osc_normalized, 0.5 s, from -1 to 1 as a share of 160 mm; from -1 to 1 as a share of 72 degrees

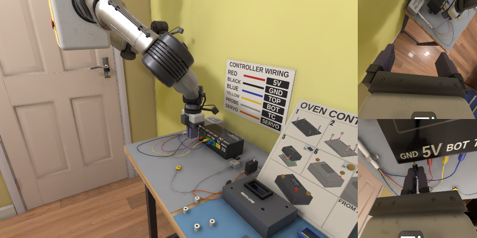R 329 -367 50, 0 0 -100, 0 -100 0, 8. L 426 -11 326, 11 -59 -80, -87 -45 21, 94. Base. Camera -116 -1053 460, 45 81 -38, 87 -49 -1

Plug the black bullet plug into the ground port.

[0.002, 0.003, -0.003, -0.003, -0.004, -0.002, 0.99, 0.000, 0.000, 0.000, 0.000, 0.000, 0.000, -1.00, 0.000, 0.000, 0.000]
